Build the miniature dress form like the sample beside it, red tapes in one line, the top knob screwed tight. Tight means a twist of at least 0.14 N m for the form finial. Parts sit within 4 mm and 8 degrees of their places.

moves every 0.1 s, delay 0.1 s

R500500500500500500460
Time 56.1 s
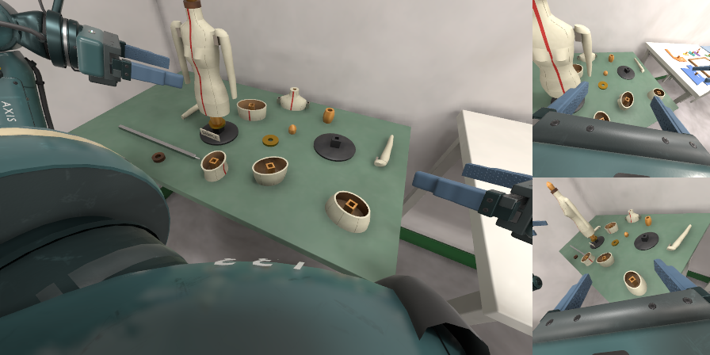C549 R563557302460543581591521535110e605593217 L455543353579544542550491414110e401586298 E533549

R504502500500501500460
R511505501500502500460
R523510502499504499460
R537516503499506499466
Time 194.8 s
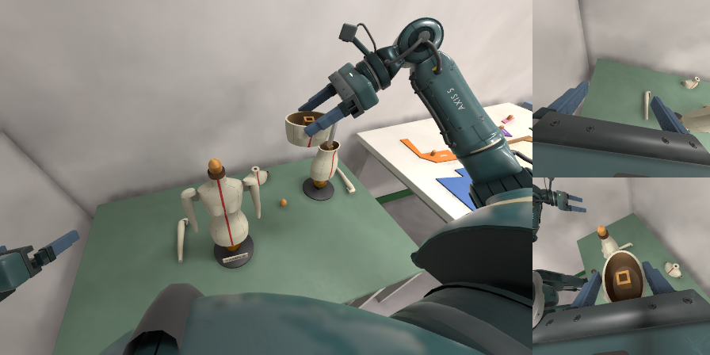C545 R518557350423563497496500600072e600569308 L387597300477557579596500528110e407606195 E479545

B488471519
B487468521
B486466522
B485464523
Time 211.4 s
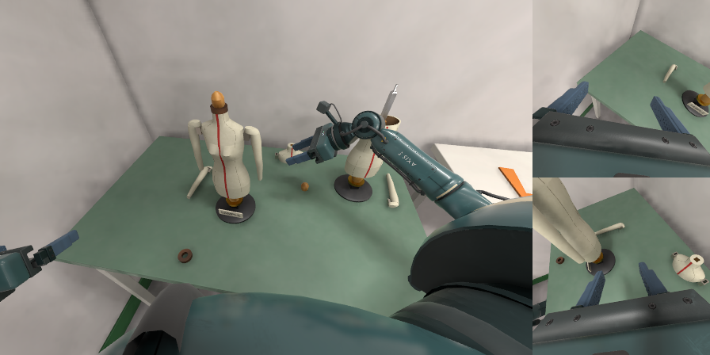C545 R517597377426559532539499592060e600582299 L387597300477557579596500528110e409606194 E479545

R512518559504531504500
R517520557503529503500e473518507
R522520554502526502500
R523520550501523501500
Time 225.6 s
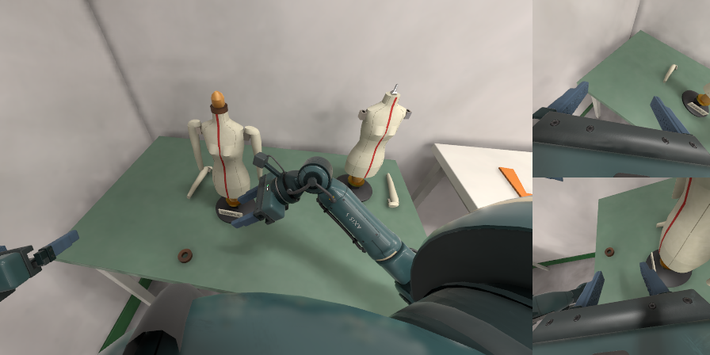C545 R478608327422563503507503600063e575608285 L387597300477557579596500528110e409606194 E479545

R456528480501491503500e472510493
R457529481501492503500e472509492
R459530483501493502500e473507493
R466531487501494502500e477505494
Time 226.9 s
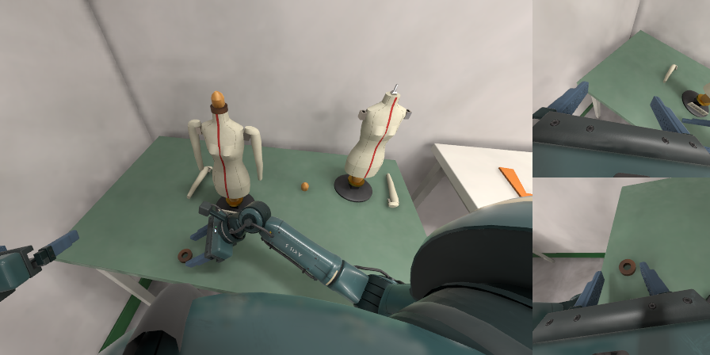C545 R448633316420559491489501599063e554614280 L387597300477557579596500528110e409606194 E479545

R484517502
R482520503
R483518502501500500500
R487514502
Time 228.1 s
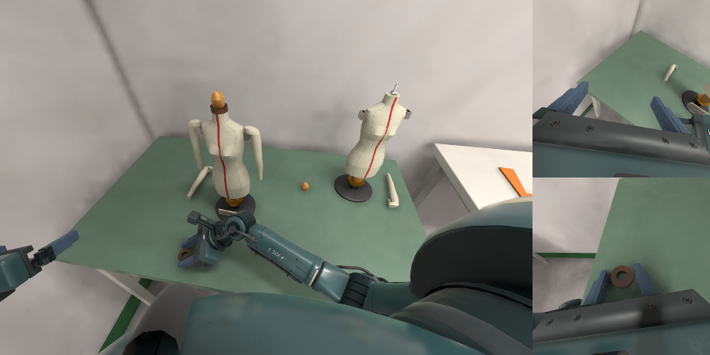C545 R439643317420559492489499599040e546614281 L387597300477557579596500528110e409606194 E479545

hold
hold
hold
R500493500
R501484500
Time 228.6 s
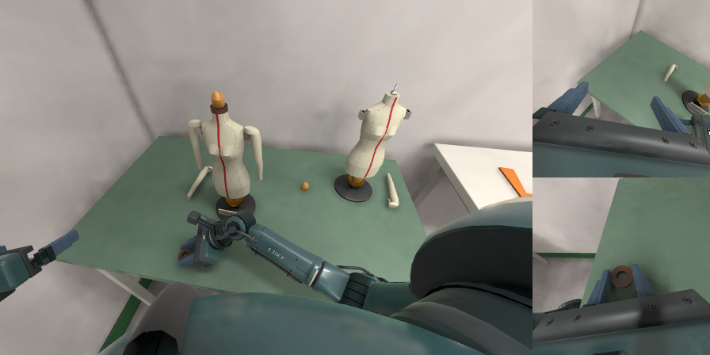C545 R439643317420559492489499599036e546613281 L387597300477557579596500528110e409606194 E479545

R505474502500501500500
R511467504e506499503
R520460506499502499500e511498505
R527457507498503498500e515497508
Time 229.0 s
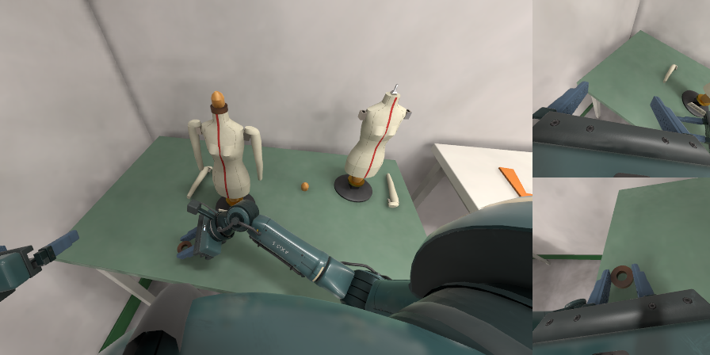C545 R442631318420559493491499600036e548613282 L387597300477557579596500528110e409606194 E479545

R533456509498503498500e518496511
R534456510498503498500
R535456510498503498500
R535457510498504499500
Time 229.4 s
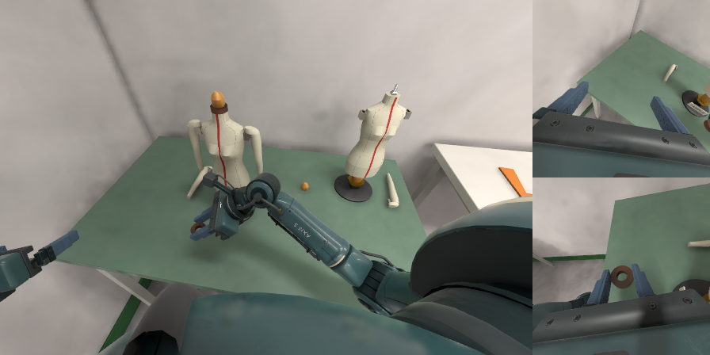C545 R456613322421561495495502600036e555612286 L387597300477557579596500528110e409606194 E479545

R535457510498504499500
R536457511498505499500e514490515
R537458511498505500500e513490514
R537458511499505500500e514489515
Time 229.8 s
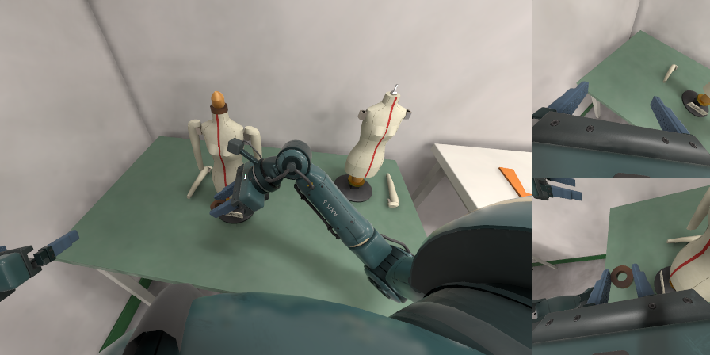C545 R469597325422562498501504600036e562608292 L387597300477557579596500528110e409606194 E479545

R538459511499506500500
R538460512499507501500
R540461513499508502500
R540461514500508502500
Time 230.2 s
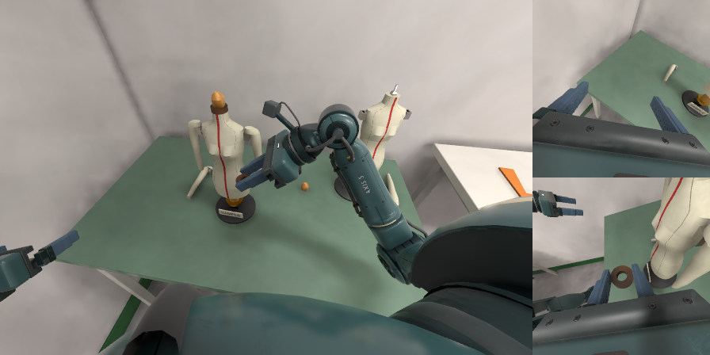C545 R487578331421561505511506599036e569603298 L387597300477557579596500528110e409606194 E479545

R541463514500509502500e530479512
R542464515501509502500e532478510
R544466516501510503500
R545467517501511504500e529481500
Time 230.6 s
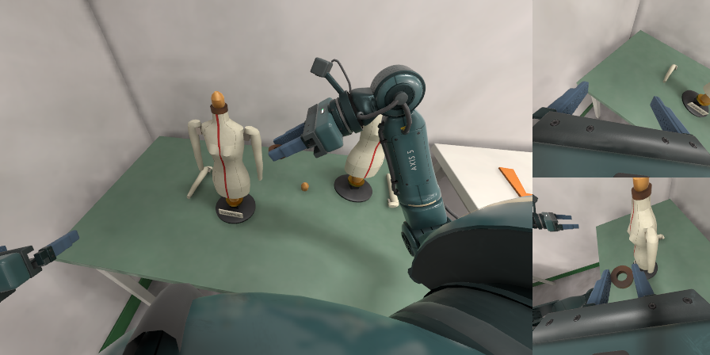C545 R505562336421559516524505597036e580595304 L387597300477557579596500528110e409606194 E479545

R545470518501512504500e534480496
R546471519502513503500e528483495
R548474521502514503500
R549477523502515503500
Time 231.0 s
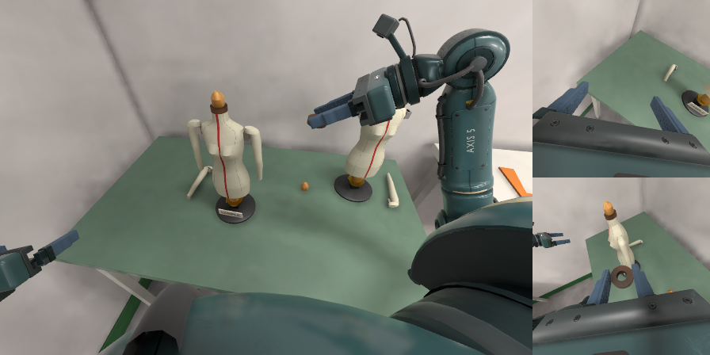C545 R524549344422554531540505591036e592587303 L387597300477557579596500528110e409606194 E479545

R550481525502515503500
R550484527502515503500e517491491
R550488530502515502500e520489489
R550491532502516500500
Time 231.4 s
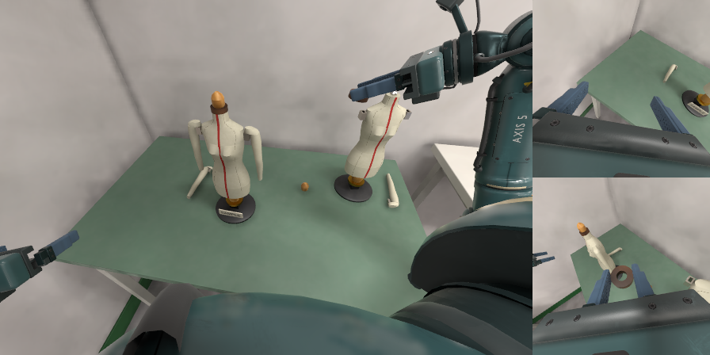C545 R545542355428549548558506581036e599583300 L387598300477557579596500528110e409606194 E479545

R549494534501515498500
R548498536499513497500
R547501538498512495500
R544503538497511494500
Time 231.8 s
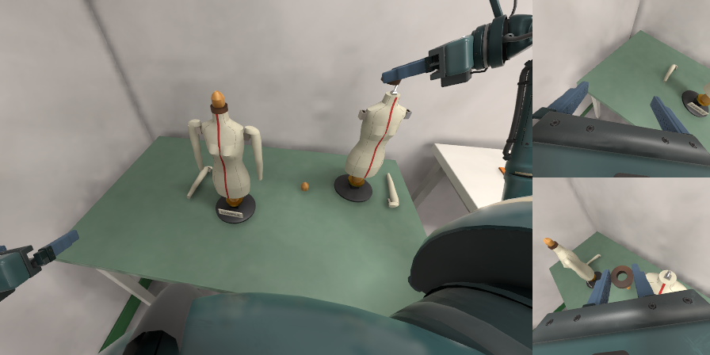C545 R565539369440551562573504568036e605577298 L387597300477557579596500528110e409606194 E479545

R535506535497509494500
R525509530497507495500
R512511522498504496500
R502511513e497501503
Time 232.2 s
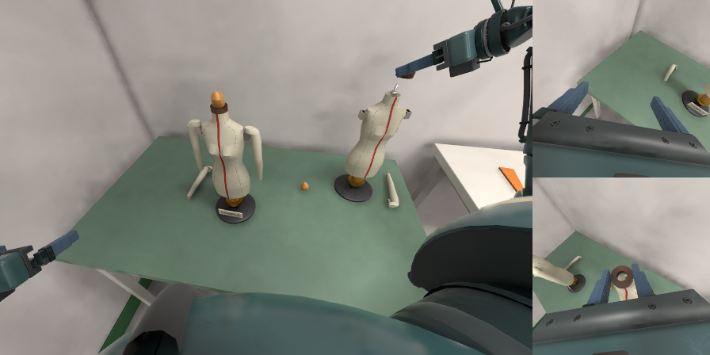C545 R578542383451558565581501559036e610569299 L387597300477557579596500528110e409606194 E479545

R498508506
hold
hold
R500500500
hold
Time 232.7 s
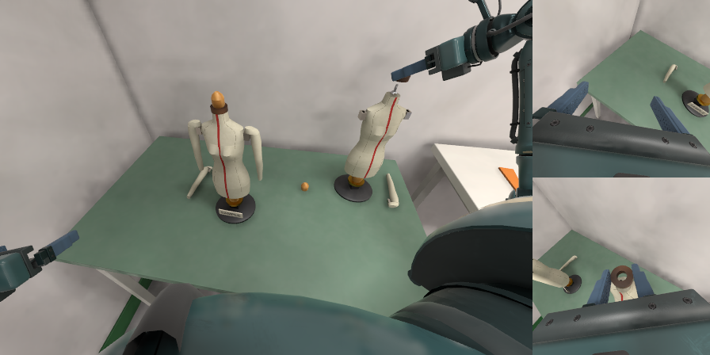C545 R578545385452559566581500559036e609569299 L387597300477557579596500528110e409606194 E479545

R499501499
R499502498
R498503497500500499500
R498504497
R498505498
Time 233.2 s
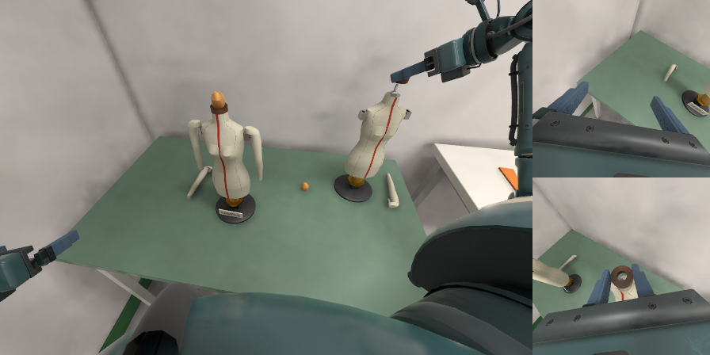C545 R577545384453559566581499559036e609570299 L387597300477557579596500528110e409606194 E479545

R499506499
R499506500
R500506500
R500506500
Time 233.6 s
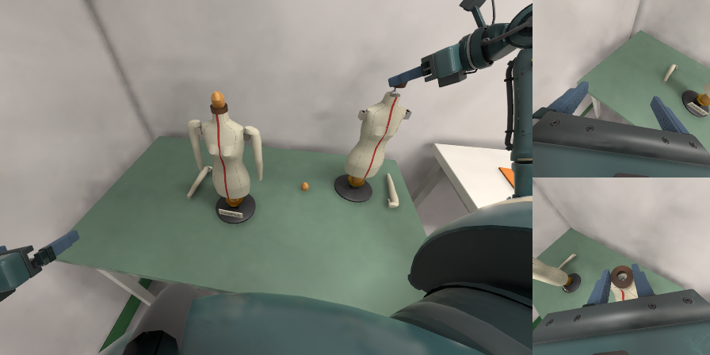C545 R577548384453559566581500559036e608572298 L387597300477557579596500528110e409606194 E479545

R500506500
R500506500
R500506500
R500506500
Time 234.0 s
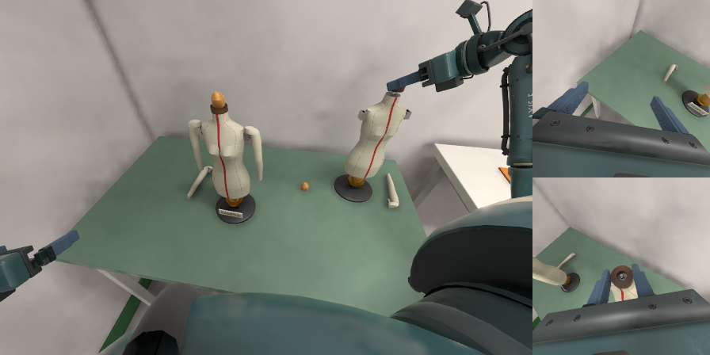C545 R577550384453559566581499559036e608573297 L387597300477557579596500528110e409606194 E479545

R500506500
R500504500
R500503500
hold
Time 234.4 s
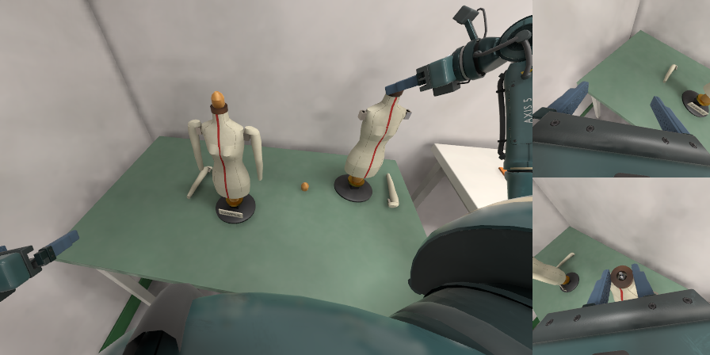C545 R577552384453559566581500559036e607575297 L387597300477557579596500528110e409606194 E479545

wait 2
R501501500
R501502501
R501502502500500501500
R501501501500500501525
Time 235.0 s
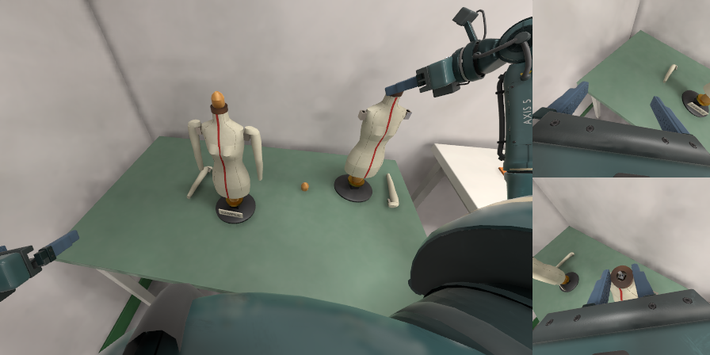C545 R577553384453559566581500559036e607575296 L387597300477557579596500528110e409606194 E479545

hold
hold
hold
hold
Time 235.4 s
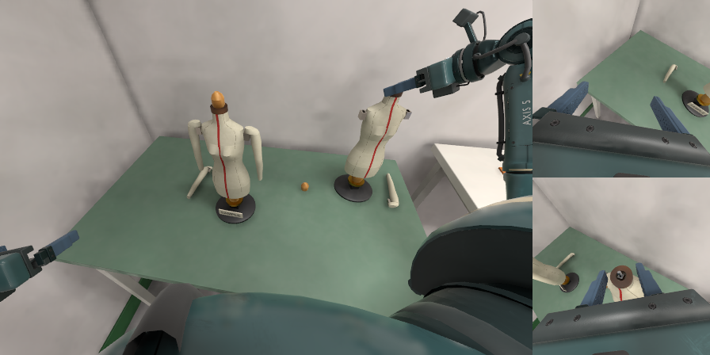C545 R577553384452558566581500559055e607576296 L387597300477557579596500528110e409606194 E479545

hold
R500499499
R503496495
R507491490
R513484482
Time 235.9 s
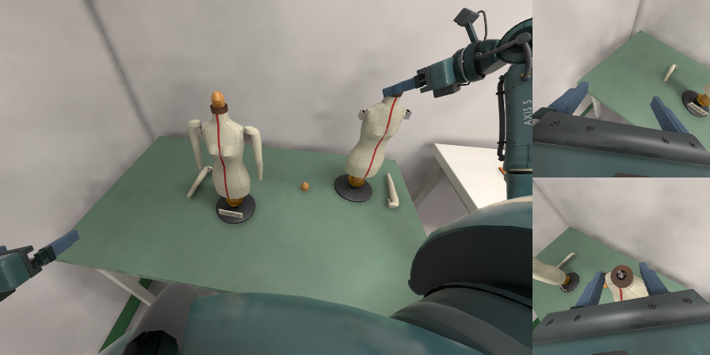C545 R578553384452559566581500559061e607576296 L387597300477557579596500528110e409606194 E479545

R514481476499501500500
R507489472497502499500
R496502471494504498500e499508494
R483518468491505497500e501512487
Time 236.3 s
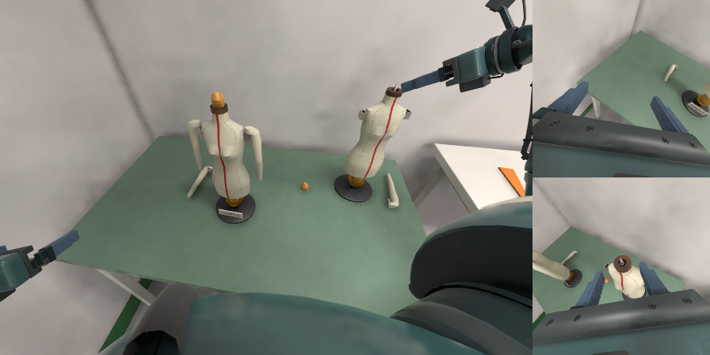C545 R582547375454560565582501557061e610575294 L387597300477557579596500528110e409606194 E479545

R474529467489507496490e506509480
R468536468487508496500e512500476
R465539473486508495500e511495483
R463542480485508494500
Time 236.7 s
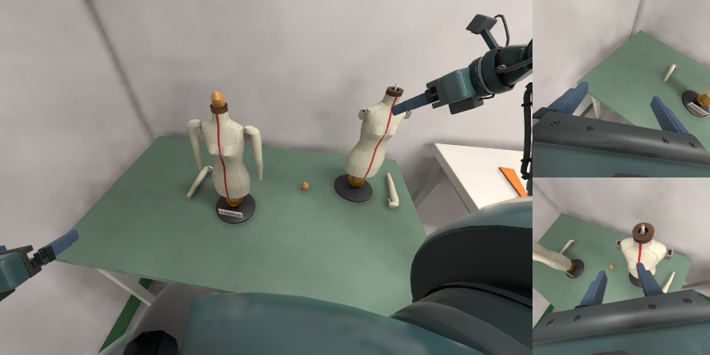C545 R573557361463571560587504549051e612578286 L387597300477557579596500528110e409606194 E479545

R464542487485507494500
R469538496486506495500
R473533502488505495500e509467515
R477529506490504495500e509456518
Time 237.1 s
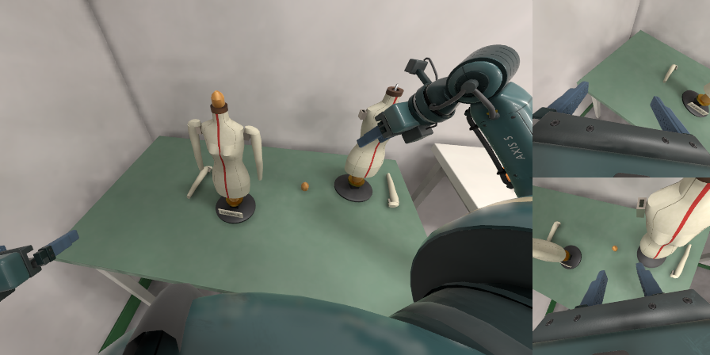C545 R558574355476585547592505538051e615572287 L387597300477557579596500528110e409606194 E479545

R482526508491504496500e503463520
R486523510492504497500e491491522
R486521512493503498500e480516524
R484522513493502497500
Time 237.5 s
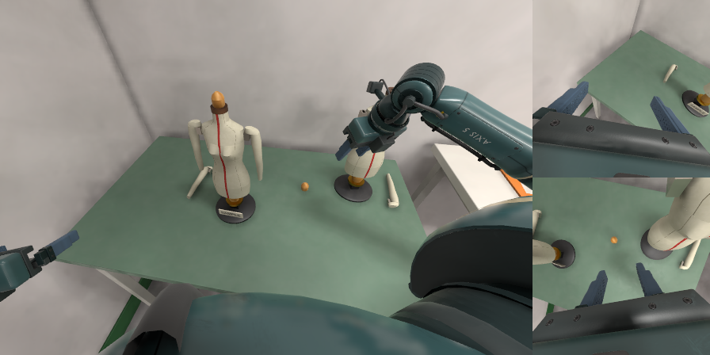C545 R550586358484592536595504532051e615560295 L387597300477557579596500528110e409606194 E479545

R481529519491503496500
R477536526488504495500
R477541531486505494500
R479541532486505494500
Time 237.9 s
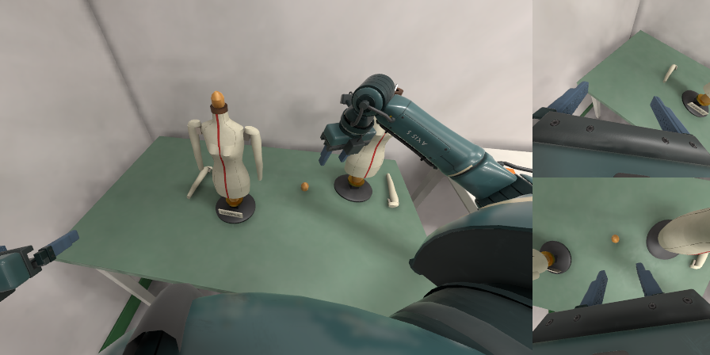C545 R542598366490597523596503527051e601572307 L387597300477557579596500528110e409606194 E479545

R483541532487504495500
R487542530488504496500
R492543521492503497500
R496541511
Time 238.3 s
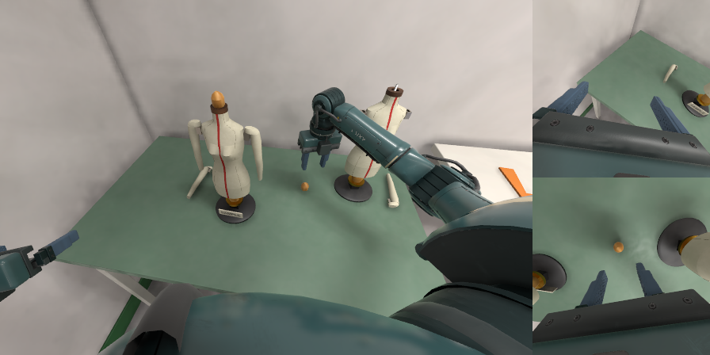C545 R535615379499600504598501520051e580576319 L387597300477557579596500528110e409606194 E479545

R500533504
R501523502500501500500
R501512500
R500504500
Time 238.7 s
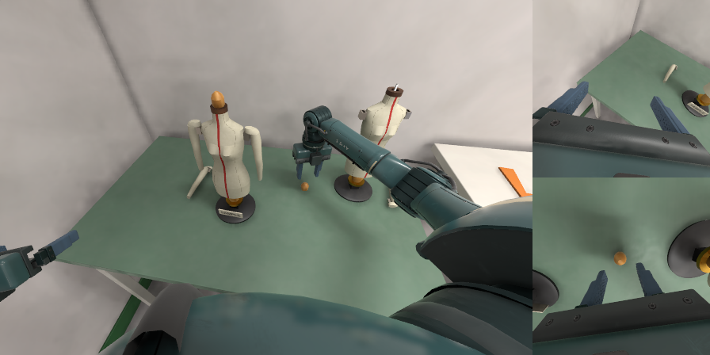C545 R533629382500600500598500519051e574579319 L387597300477557579596500528110e409606194 E479545

hold
hold
R500505500
R500510500
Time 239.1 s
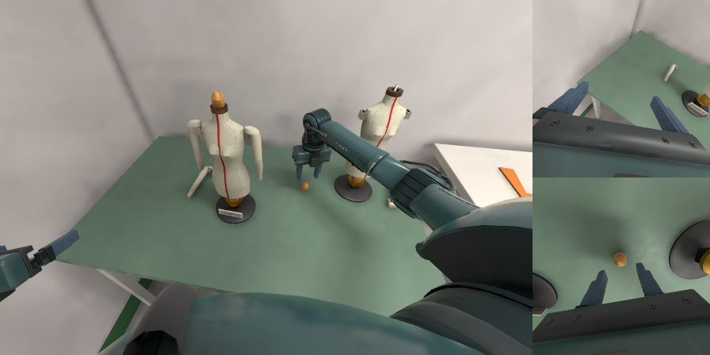C545 R534630382500600500598500518051e574579319 L387597300477557579596500528110e409606194 E479545

R499517500501499501500
R499521500
R500523500
R500522500
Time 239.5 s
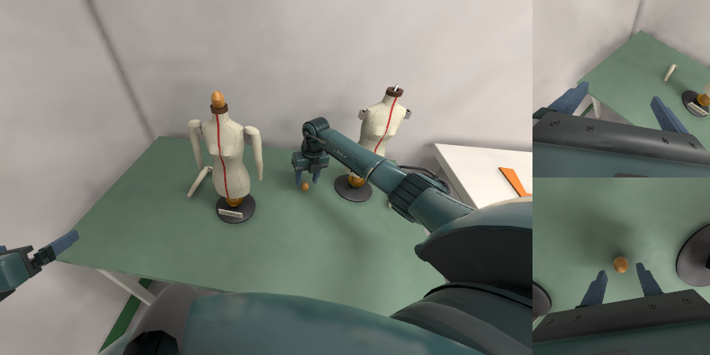C545 R533636382499600501598500519051e574581318 L387597300477557579596500528110e409606194 E479545

R500519500501500501500
R500514500
R500507500
hold
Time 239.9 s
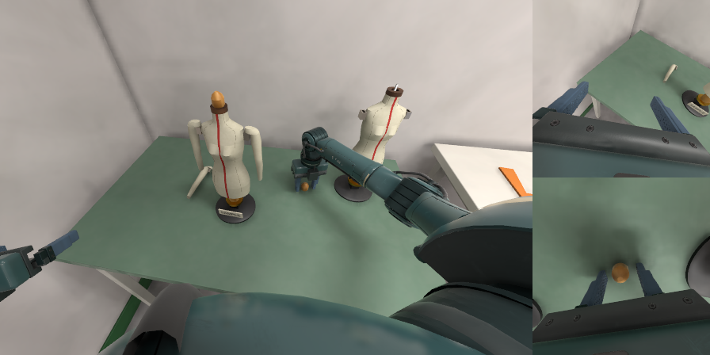C545 R533644382498600502598501519051e573583317 L387597300477557579596500528110e409606194 E479545

hold
R500500500500500500464
hold
hold
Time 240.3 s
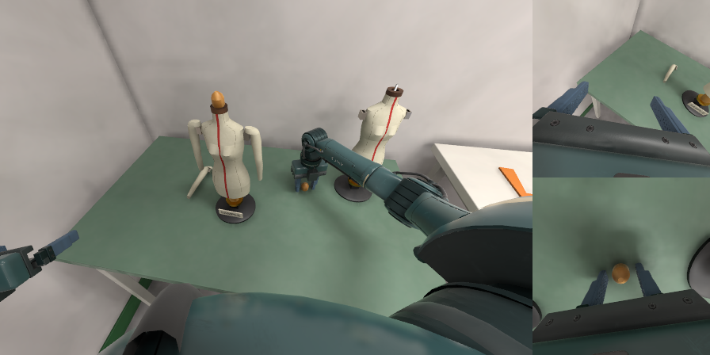C545 R533644382498600502598501519045e573584317 L387597300477557579596500528110e409606194 E479545

hold
hold
hold
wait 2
R500493500
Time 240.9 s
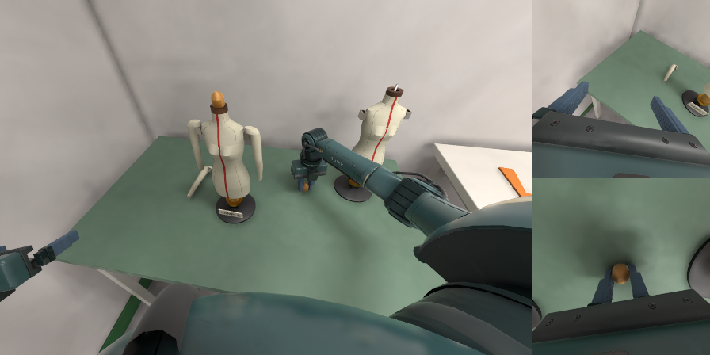C545 R533644382498600502598501519027e573584317 L387597300477557579596500528110e409606194 E479545

R500485500
R500475500500498499500
R500468498499496499500e505493503
R500459495499493499500e506491504
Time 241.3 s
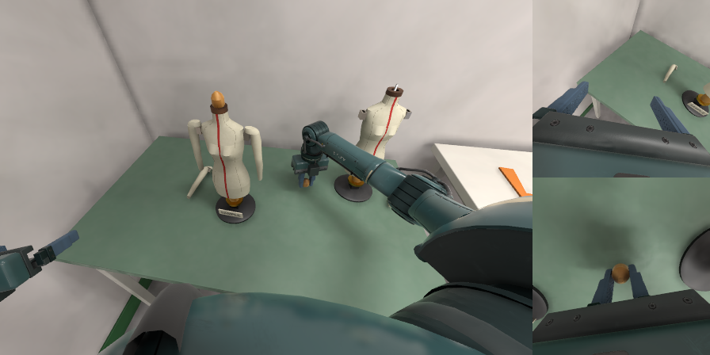C545 R533639382499600502598501520027e574582318 L387597300477557579596500528110e409606194 E479545

R500452492498490498500
R500448490498488497500
R500447489498487497500e508477510
R501447490498486497500e511469511
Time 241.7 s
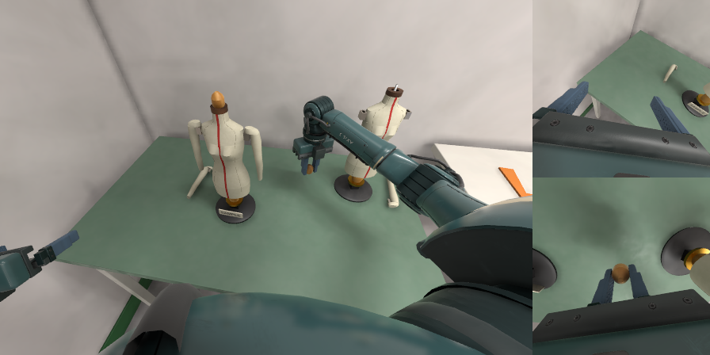C545 R533617379502600500594498535027e577577320 L387597300477557579596500528110e409606194 E479545

R502446490498485497500e513461512
R504446491498484498500e513458511
R505447491498483498500e513457508
R507447492498482499500e512457505
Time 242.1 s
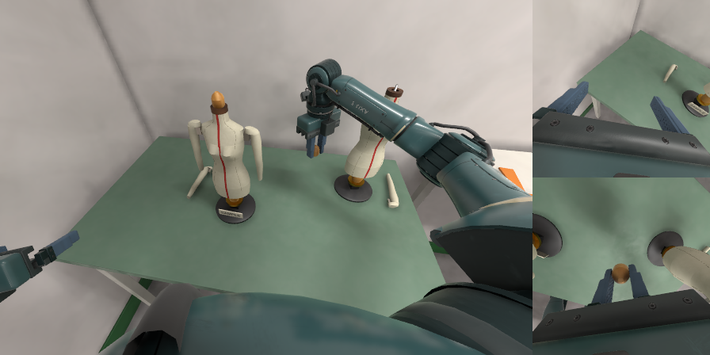C545 R534594374506600499583495555027e582562324 L387598300477557579596500528110e409606194 E479545

R508447492499481499500e510458503
R511447494499479500500e512457499
R514448495500477500500e512459496 Le500501499
R518449498500475501500e512462493
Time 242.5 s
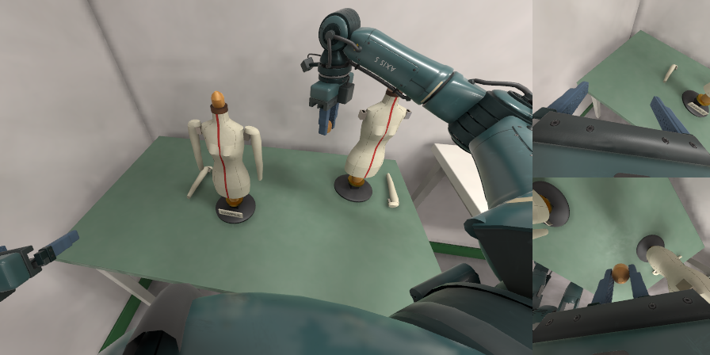C545 R538572371508600500563495577027e587544325 L387597300477557579596500528110e409606194 E479545

R522451500500473502500e513464490
R529456504499471503500e515466486
R535461507499469503500e514472486
R540468511499469502500e512476486
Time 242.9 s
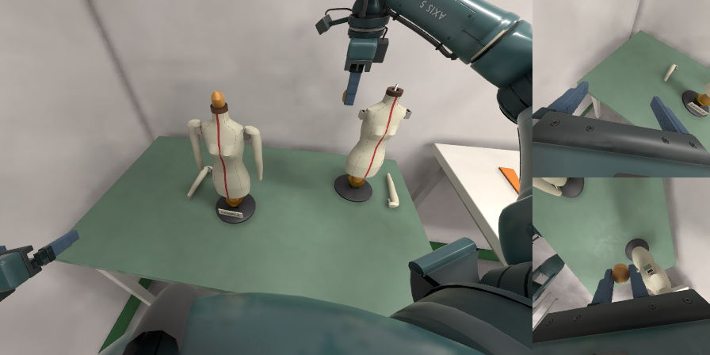C545 R549553372504600503528496596027e593529321 L387597300477557579596500528110e409606194 E479545

R544474515499469502500e509478488
R546482518498470502500e504482492
R546488520498472501500e499485496
R540495518498477500500e496491499
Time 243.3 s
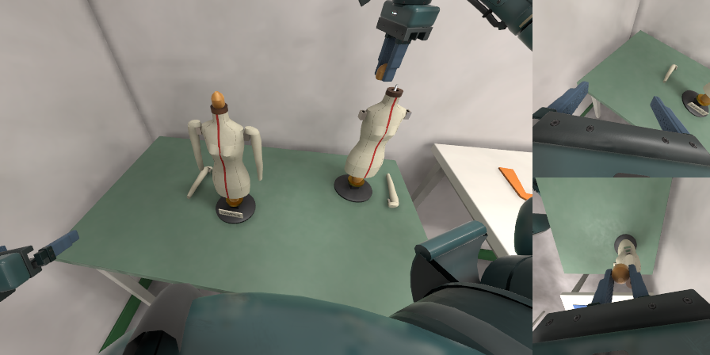C545 R564544377500600502490498600027e597520316 L387597300477557579596500528110e409606194 E479545

R531500515499483499500
R518507509499489499500
R508512504
R503509501
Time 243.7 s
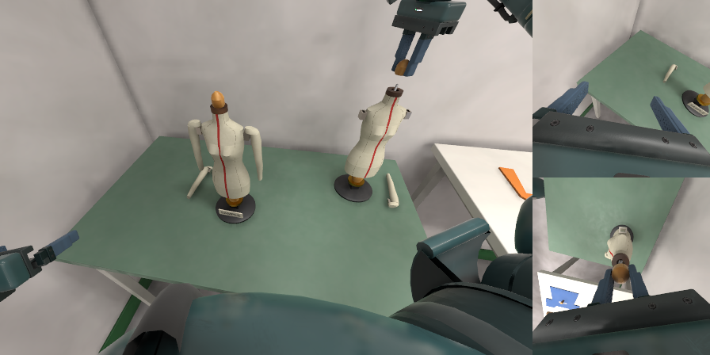C545 R578544383500600500465500593027e596518316 L387597300477557579596500528110e409606194 E479545

hold
hold
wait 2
R499500500500499500500
R499501500
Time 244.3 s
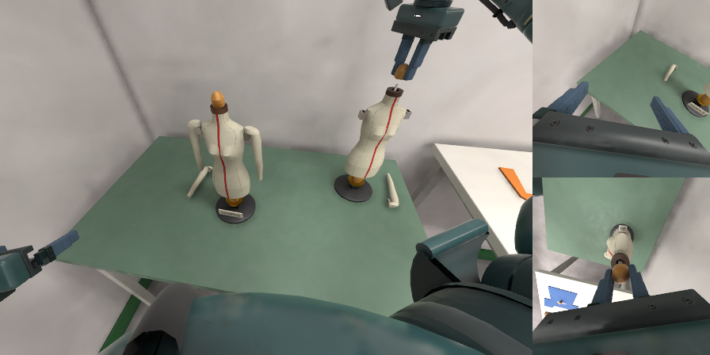C545 R578546383500600500464500593027e596519316 L387597300477557579596500528110e409606194 E479545

R500502500
R500504499
R500505499501500501500
R500505499
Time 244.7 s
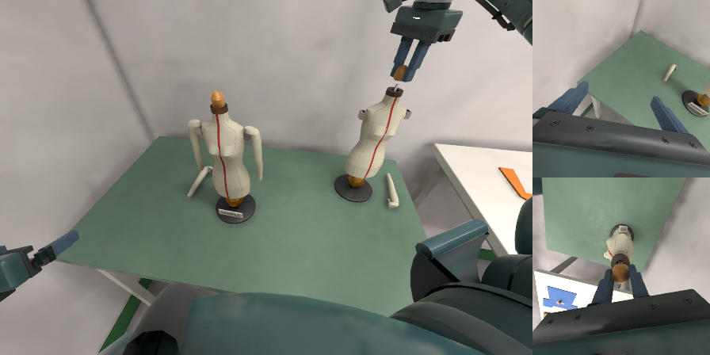C545 R578547383500600500464500593027e597520316 L387597300477557579596500528110e409606194 E479545

R500505499
R500506500
R500506500
R500505500
